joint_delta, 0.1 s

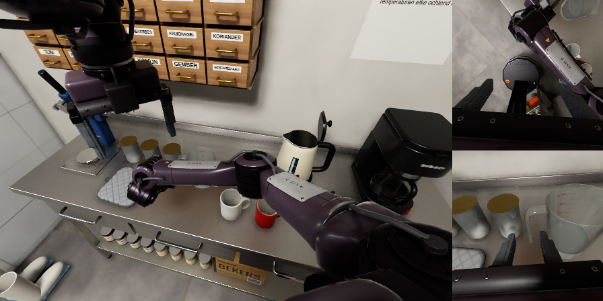R joints 66 10 -84 60 -57 -83 -23, 681 -134 123, 67 -57 -47, -65 -76 0, 38. L joints 163 -7 -135 87 -29 74 -163, 441 -49 469, 0 0 -100, 0 -100 0, 110. Torso joints 867. Camera 129 -44 685, 64 -38 -67, -51 -86 0

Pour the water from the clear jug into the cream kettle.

R506503489498507512498500
